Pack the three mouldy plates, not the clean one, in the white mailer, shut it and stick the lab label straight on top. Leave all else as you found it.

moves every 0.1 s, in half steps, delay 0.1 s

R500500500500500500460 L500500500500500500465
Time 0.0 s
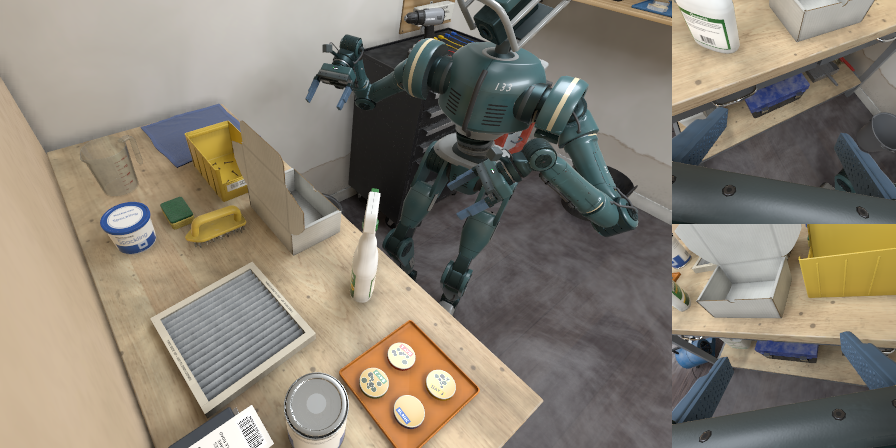C545 R491646534459558430417508555110e535676611 L579661436426567501504504600110e682665428

R495516479501492502460 L509504478501492497500
R484542446505482507460 L522508442506478494500
R478558423505476509460 L529512418507468491500
R477560415505472509460 L531512413507466491500
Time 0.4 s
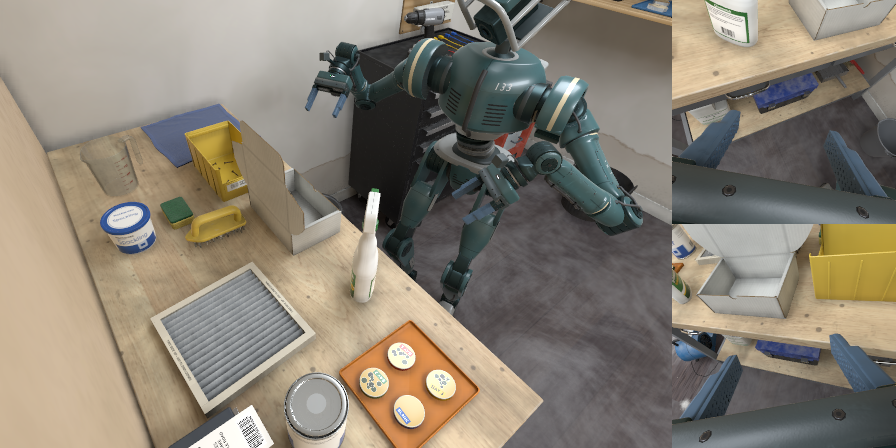C545 R489652526464559428412504548086e534676611 L582662428429570495493501600082e684664428

R477556415505472509465 L532512415507466491500
R476550411504472511500 L533512412507466491500
R477536404504472511500 L533512412507466491500
R478520400505472509500 L532512415507466489500
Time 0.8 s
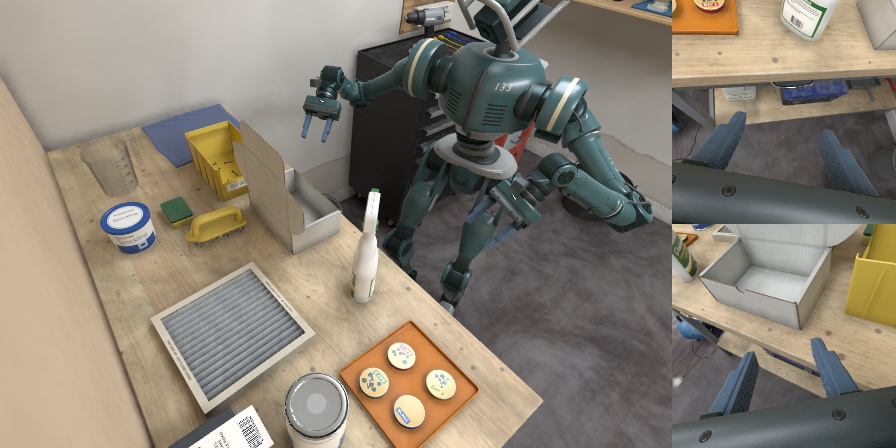C545 R484665507475560424404496528050e527673607 L589665409437575481468496595075e688661428

R482498405505474509500e421436455 L530510422507466489500
R486474418503476509500e430438450 L528510427506470492500
R488456430503476509500e442456437 L529510431506472494500
R492438435503476509500 L530510428506470492500
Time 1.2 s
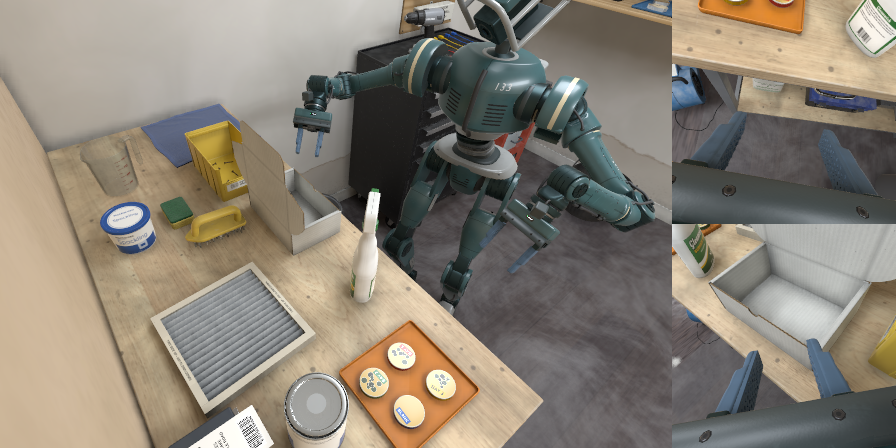C545 R480663488486562423401489509046e511660597 L595667392448581472446495584075e687658426

R496422440503474509500 L531512424507468491500
R501412447506472511500 L532512421507468491500
R503406453506472511500 L533512419507466491500
R505402458506474511500 L533512419507466491500
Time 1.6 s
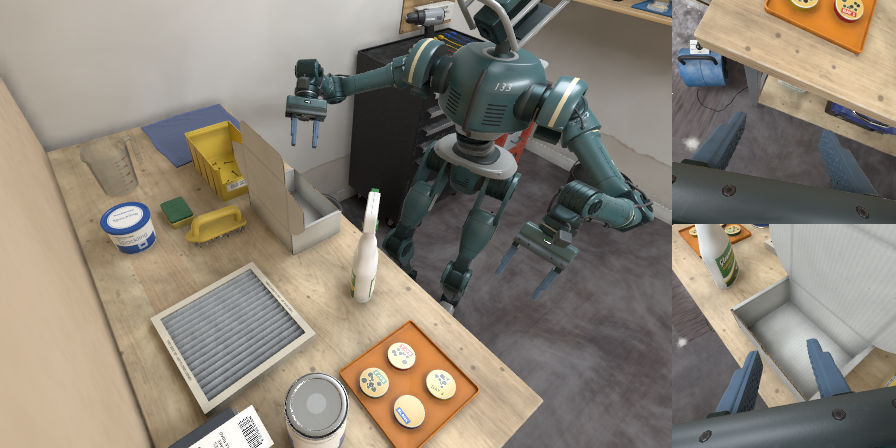C545 R479646476497564423402483489046e501655578 L602669375461585466427494568075e684656424

R504400463506474511500 L535512418507466489500
R505400465506474511500 L535510418507468489500
R505400466503472509500 L534510421507468489500
R507400470503472509500 L534512421506466492500
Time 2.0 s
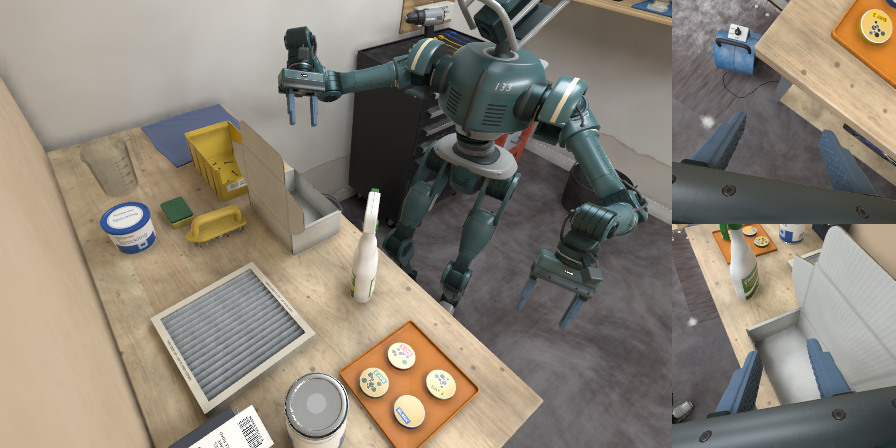C545 R479625467508568427408477469046e496643558 L609672356477590463412497547075e676653421

R505406473506476511500 L532510428506468492500
R504440482503486508500 L520506455504480494500
hold
L498500501497500499500
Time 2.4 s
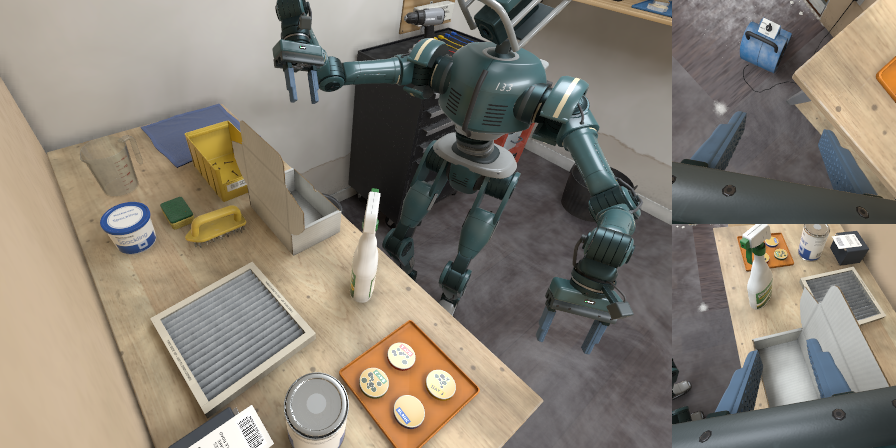C545 R481609462515570430415473455046e497626543 L615674344488593464405500530075e667648418

hold
R500500500 B501500499
B508498490
B521495475
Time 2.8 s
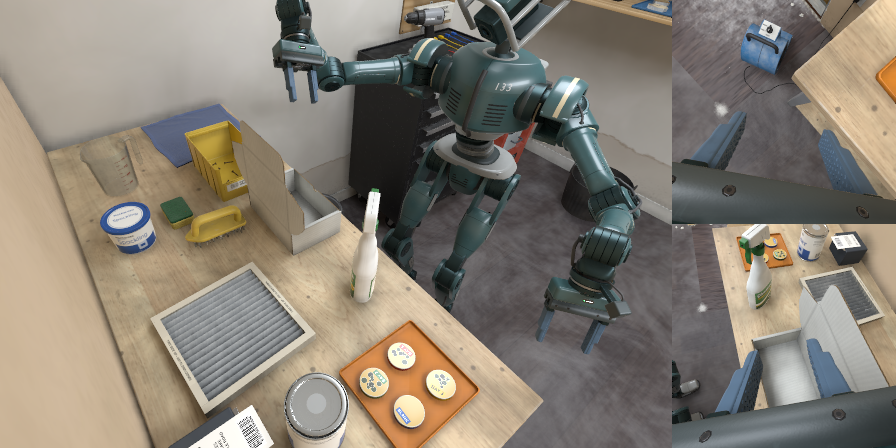C545 R480609463514570430414473456046e497626544 L614674344489592463405500530075e667648418

B535492458
B546489445
B552487437
B553486436
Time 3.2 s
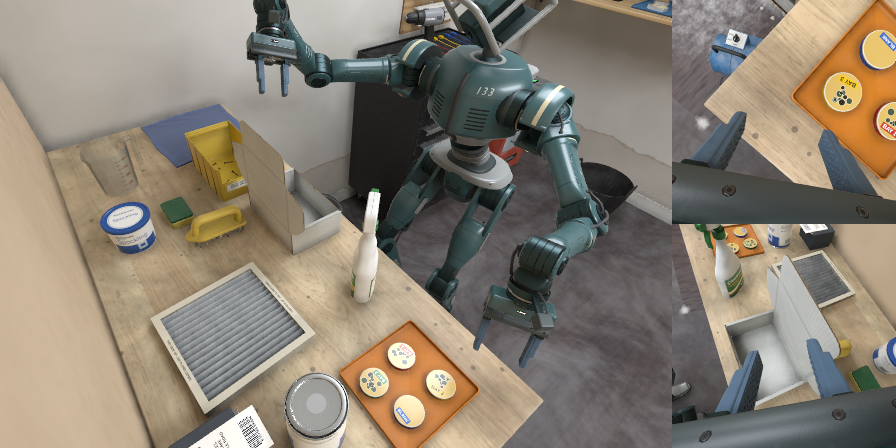C545 R457609473504570429409473468046e487627550 L574674337483592465410500543075e642648405

L500498500 B549487441
B540490452
B528493466
B513497483
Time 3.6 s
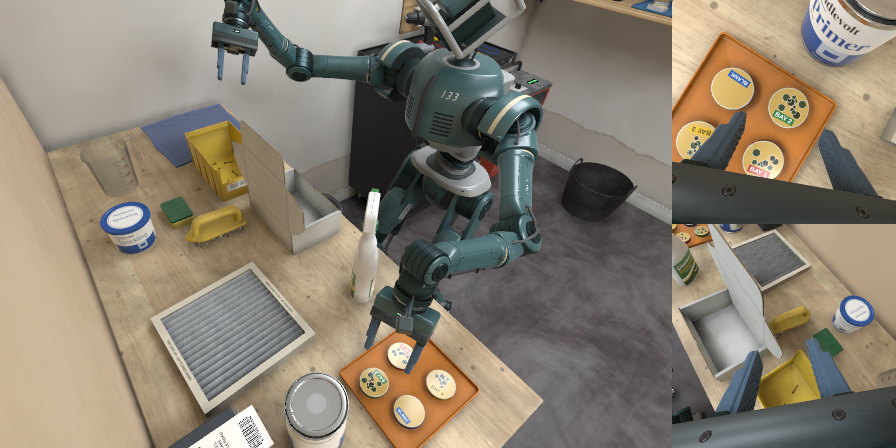C545 R431610490493570429405474484046e473626561 L523674337478592469418501558075e599648392

hold
hold
hold
hold
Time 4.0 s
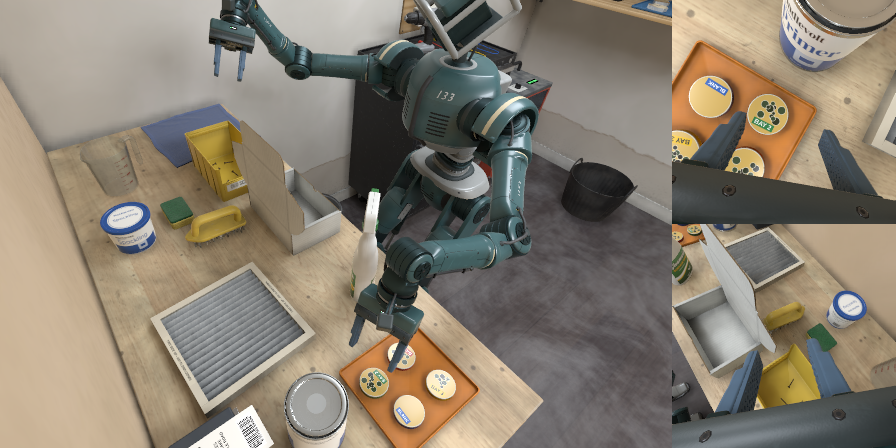C545 R430609493491570429405473485046e472626564 L520674337478592469419500559075e593648390

hold
hold
L507532491500502500497
L515564482502504499497
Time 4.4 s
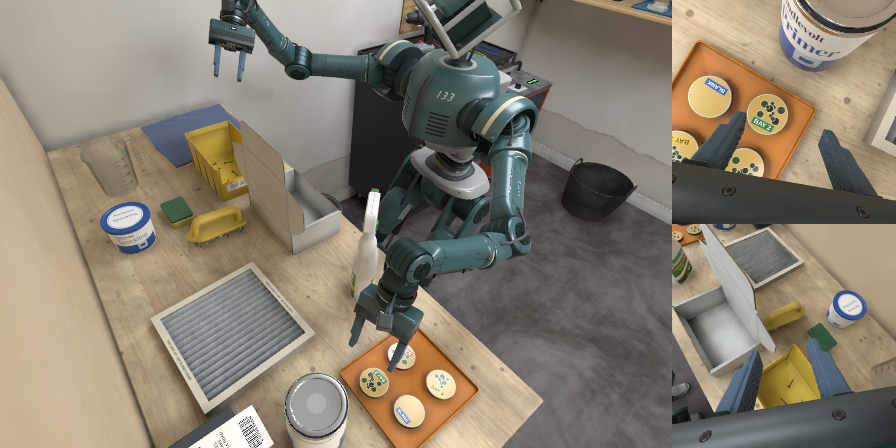C545 R430609493491570429405473485046e472626564 L519674337477592469420500559075e593648390

L516572478
L510560480500502500500
L502548487
L497534491
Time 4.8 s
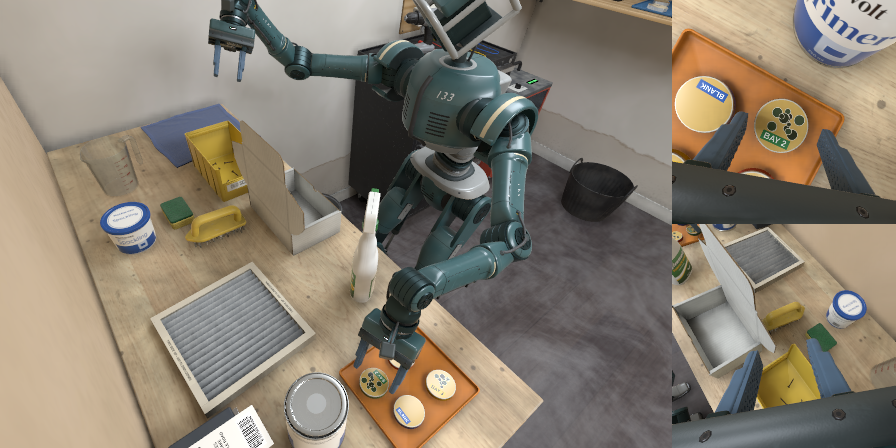C545 R430609493491570429405473485046e472626564 L522689333477593470421500561072e595652391

L496518495
hold
hold
L500500500500500500484
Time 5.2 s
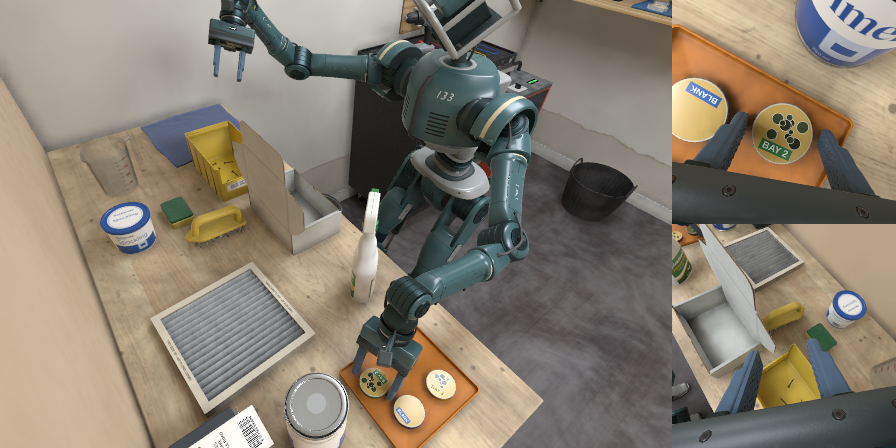C545 R430609493491570429405473485046e472626564 L521692332477593470421500561072e594653392

hold
hold
hold
L500498500500500500497
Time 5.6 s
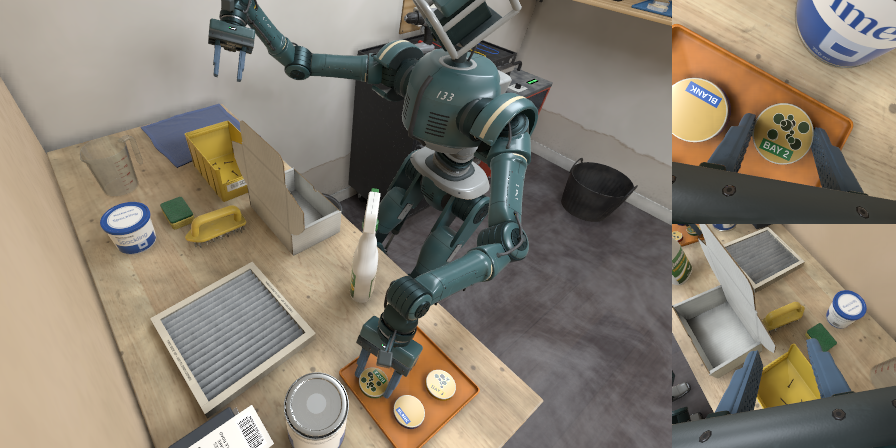C545 R430609493491570429405473485046e472626564 L521692332477593470421500561057e594653392

hold
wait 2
L516470503500496500500
L534442507500492500500
L562452514500488500500
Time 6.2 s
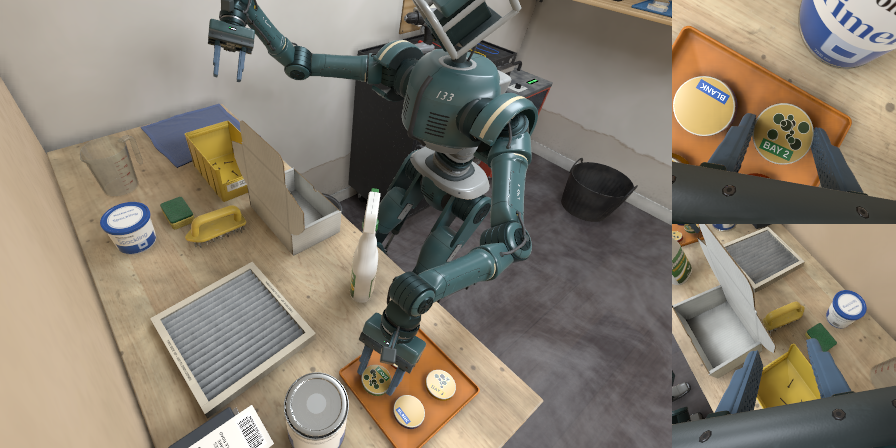C545 R430609492491570429405473485046e472626564 L523688332478593470420500559057e595653391

L587476519500484500500
L600488520500480500500
L601488522502478499500e598496502
L601488524502480499500e599486506
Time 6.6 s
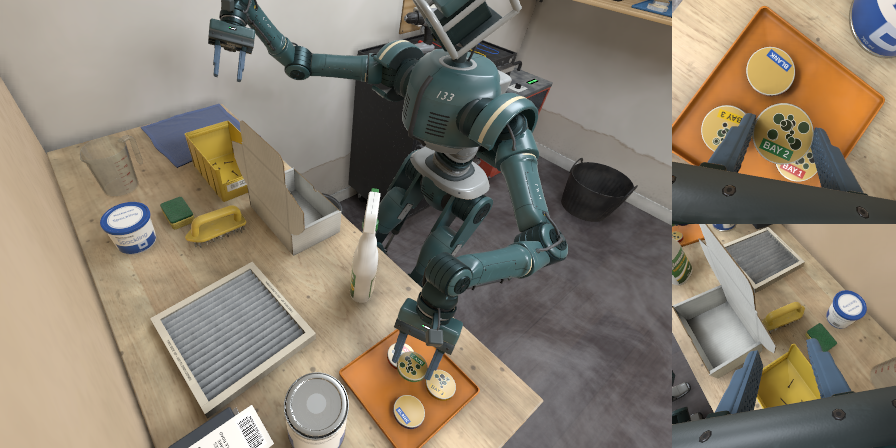C545 R430609492491570429405473485046e472626564 L543682336482592467412500548057e613652389

L594490520500482500500e596474509
L560494513500488500500
hold
hold
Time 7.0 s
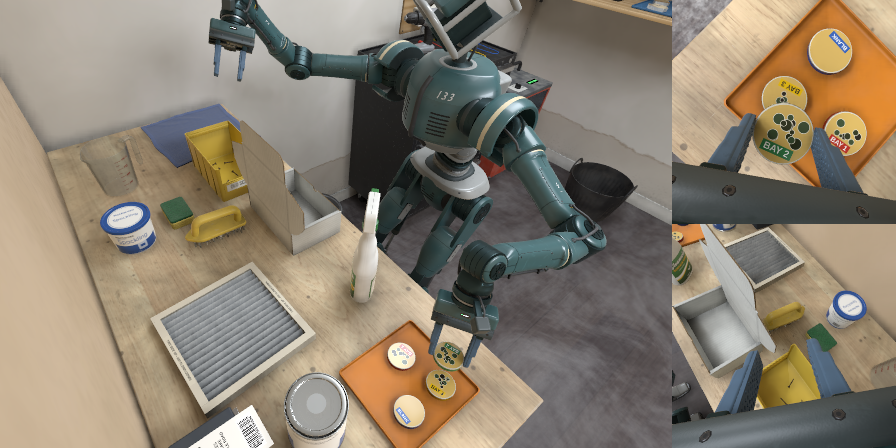C545 R430609493491570429405473485046e472626564 L559680340485592465408500538057e632648391

L499500498502500499500
hold
L499504496500498500500
L490524472500490500500
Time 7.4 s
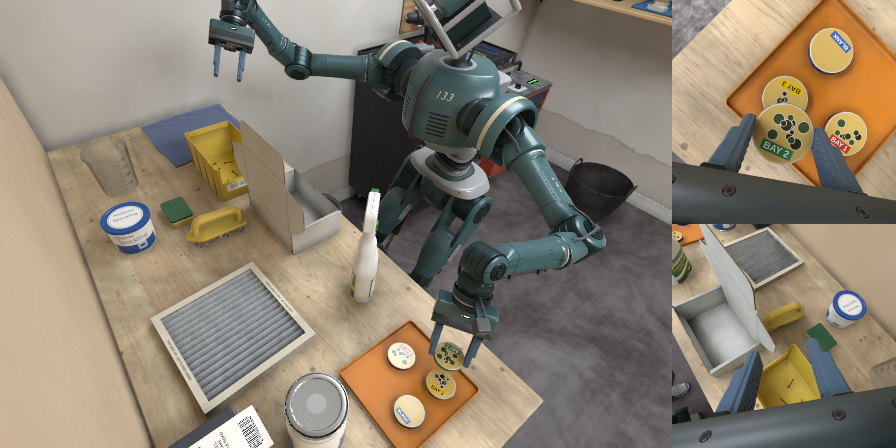C545 R430609493491570429405473485046e472626564 L558680340486593465408500538057e632648391

L482542447500482500500
L484544455500486500500
L492534477500492500512
L497518492
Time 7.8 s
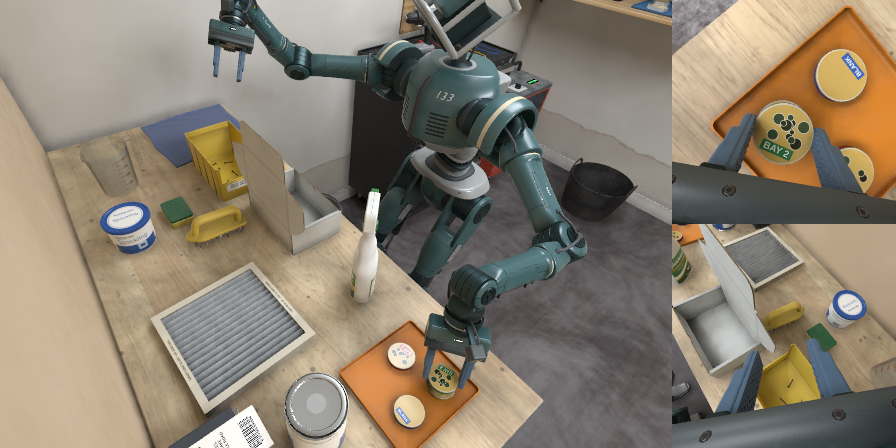C545 R430609492491570429405473485046e472627564 L555688331489593465404500529058e624652390

L499506498
hold
hold
L500510500
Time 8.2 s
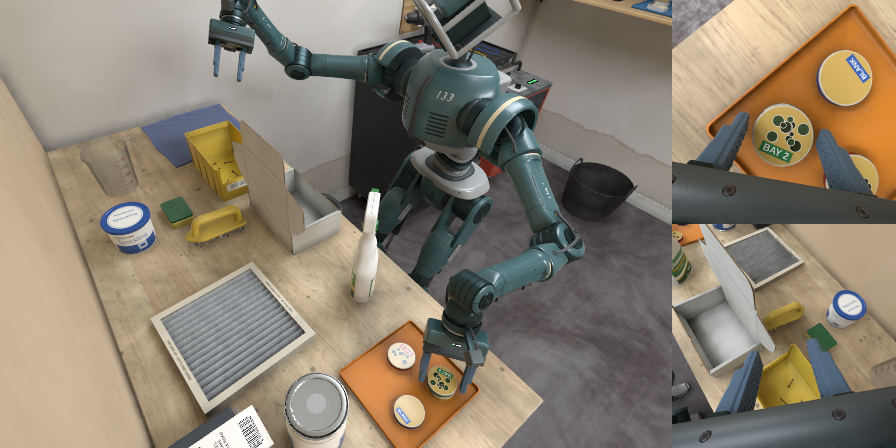C545 R430609493491570429405473485046e472626564 L555690331489593464404500528069e623653390

L500518500500500500486
L500516500
hold
hold
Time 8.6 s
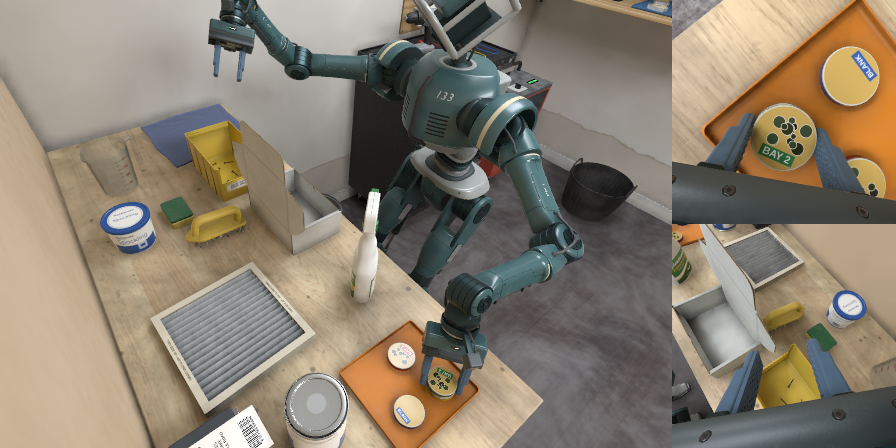C545 R430609493491570429405473485046e472627564 L555693331489593464404500528058e623654391

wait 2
L490468514500500500497
L478440533
L461446560
L447470580
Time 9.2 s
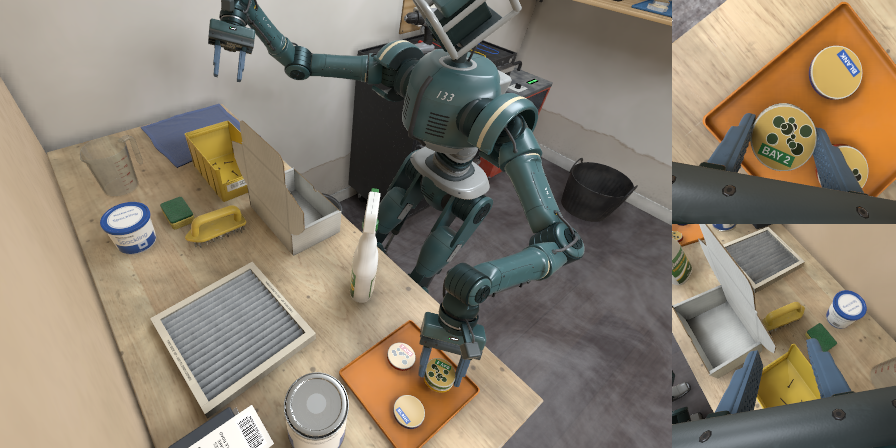C545 R430609492491570429405473485046e472626564 L553686334489593464404500528058e623652390

L442482588
L446484582
L465490552
L489496517
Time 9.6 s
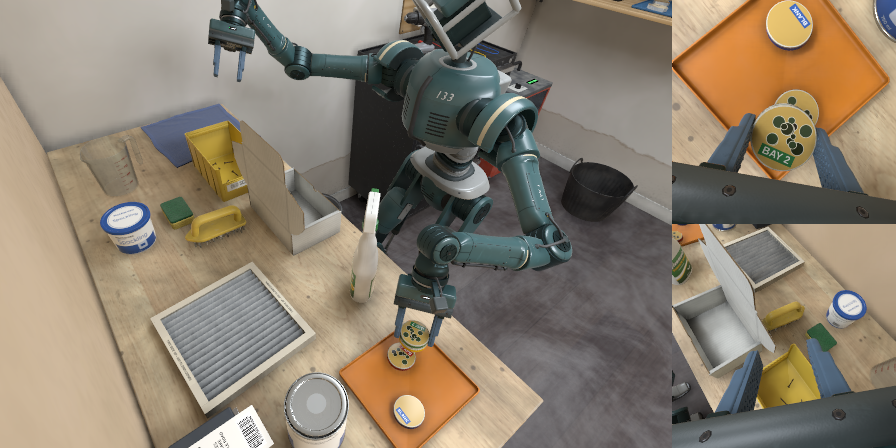C545 R430609493491570429405473485046e472626564 L541681352489593464404500528058e616654390

hold
hold
L500500500
hold
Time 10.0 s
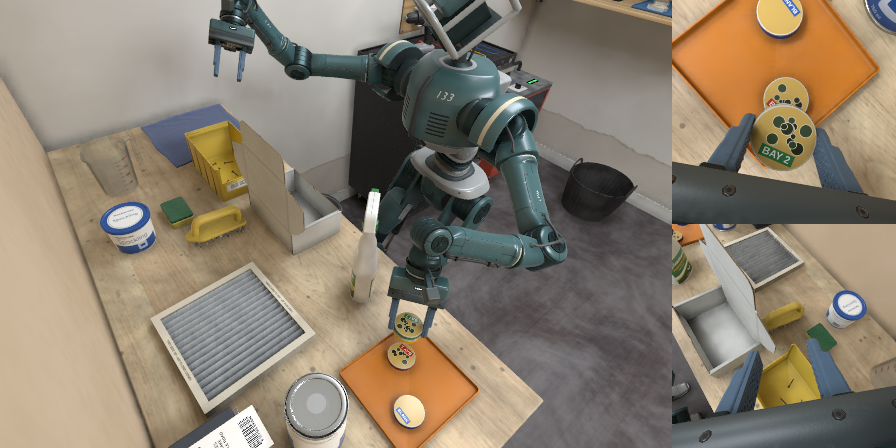C545 R430609493491570429405473485046e472626564 L540680354489593464404500528058e615655390

L497512484
L486534454
L484544448
L491540467
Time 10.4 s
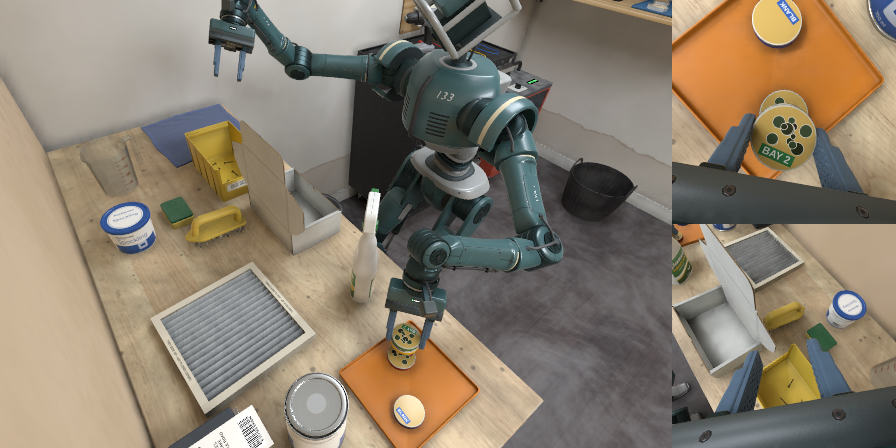C545 R430609493491570429405473485046e472626564 L538685348490593465404500528058e613655391

L497526484498500501511
hold
L500502500
hold
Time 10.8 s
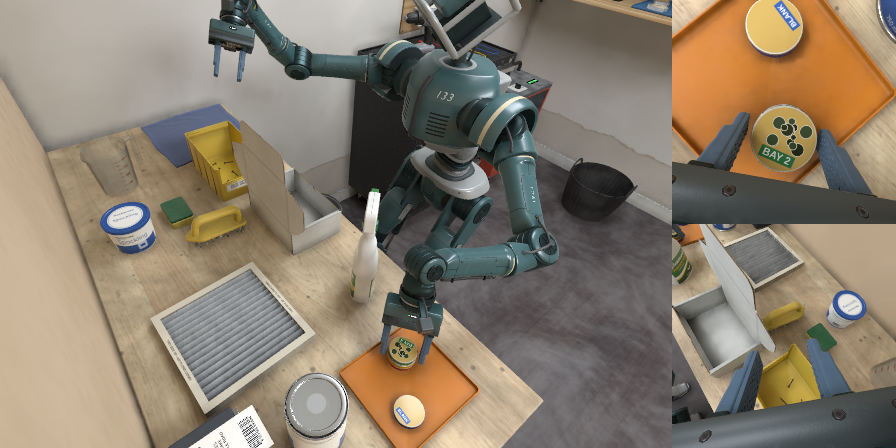C545 R430609493491570429405473485046e472626564 L537690345489593464404500528069e611657391

L500506500
L501516502
L501518504500500500487
L501510502
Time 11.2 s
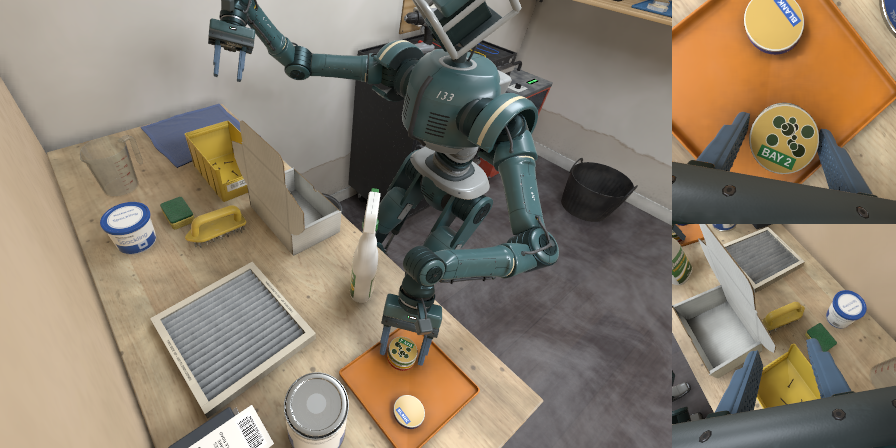C545 R430609493491570429405473485046e472626564 L537692346489593464404500528069e612657391

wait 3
L500500500500500500497
hold
hold
L500482500
L502464506500502500500
